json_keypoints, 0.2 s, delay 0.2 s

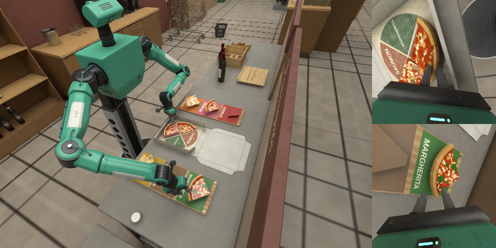R 697 -406 90, 38 21 -90, 79 43 43, 38. L 370 53 42, 25 -18 -95, -82 49 -31, 16. Base. Camera 916 -741 984, -34 62 -71, 90 43 -5
{"right": {"points": [651.8, -431.5, 198.4, 674.1, -418.9, 77.6, 720.1, -393.9, 102.7]}, "left": {"points": [340.0, 75.1, 155.9, 355.7, 62.2, 36.3, 384.8, 44.7, 47.3]}, "base": [0.0, 0.0, 0.000]}

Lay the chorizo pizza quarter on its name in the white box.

{"right": {"points": [651.8, -431.7, 198.3, 674.1, -419.2, 77.6, 720.1, -394.1, 102.6]}, "left": {"points": [341.0, 75.6, 135.5, 358.6, 61.2, 16.6, 385.3, 45.3, 27.0]}}
